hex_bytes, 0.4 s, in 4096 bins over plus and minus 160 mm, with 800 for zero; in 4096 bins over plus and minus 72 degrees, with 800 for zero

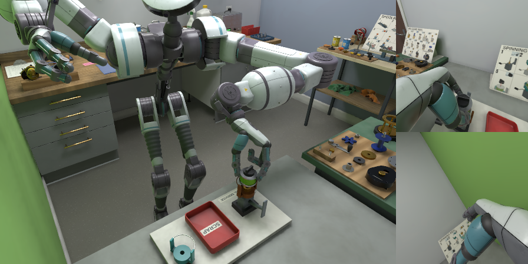R -263 218 623, 89 38 -26, -20 -19 -96, 119, tips 21 -14 152, 30 130 154, 6 130 155. L 156 571 652, -17 83 -54, -96 0 29, 27, tips 22 -24 153, 22 -88 155, 8 -54 81. Base. Camera 735, 0 54 84, 100 0 0

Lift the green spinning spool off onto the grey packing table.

8008008008008008000008008008008008008008008008008237FE7CF800800800E578008008008008008008007E27DE800800800
